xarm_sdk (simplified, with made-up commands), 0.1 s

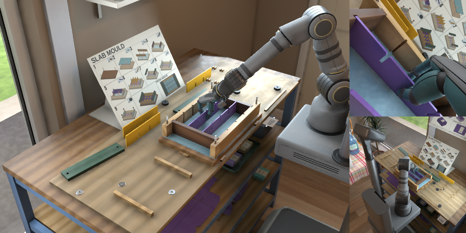R 439 241 61, 1 -5 -100, 100 5 1, 0, tips 13 32 104, 18 45 105, 3 45 105. Base. Camera -186 1286 879, 49 -67 -56, -81 -59 -1
arm.set_servo_cartesian([439.3, 240.6, 61.0, 179.6, 2.7, 92.6])
arm.set_gripper_position(0)
arm.move_thumb(13.1, 32.0, 103.9)
arm.move_index(17.9, 44.6, 105.2)
arm.move_middle(3.4, 44.6, 104.7)
base.move(0.0, 0.0, 0.0)

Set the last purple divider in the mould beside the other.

arm.set_servo_cartesian([439.3, 240.4, 60.2, 179.6, 2.7, 92.6])
arm.set_gripper_position(17)
arm.move_thumb(13.1, 30.8, 103.9)
arm.move_index(18.2, 45.8, 105.2)
arm.move_middle(3.4, 46.1, 104.7)
base.move(0.0, -0.2, 0.0)
